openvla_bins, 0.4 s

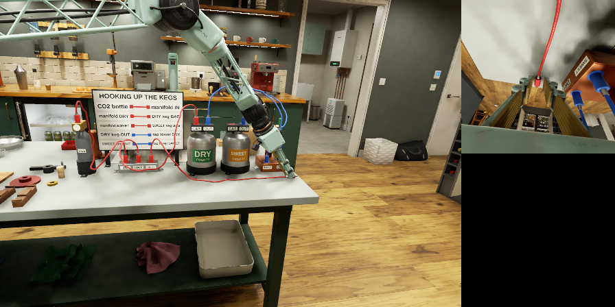R 263 83 1214, 50 76 41, -24 -33 91, 30. Camera 497, 5 -94 -33

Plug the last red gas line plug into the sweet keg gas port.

130 130 130 128 128 128 44
